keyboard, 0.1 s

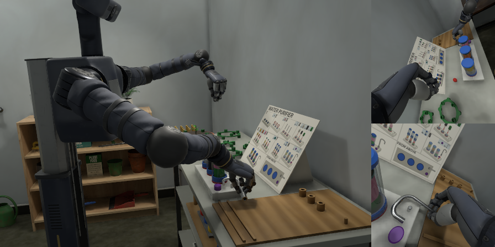R 171 455 1050, 4 98 20, 99 -6 9, 4, tips 15 38 124, 23 57 125, 6 56 125, -10 40 60, -21 40 54. L 130 190 1496, 0 100 0, -61 0 79, 0, tips 15 -42 124, 23 -51 125, 6 -51 125, -10 -41 60, -21 -41 55. Base. Camera 502, -1 20 98, 100 5 0

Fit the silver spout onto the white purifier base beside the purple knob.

R> r12 x4 ring 0 1 -1
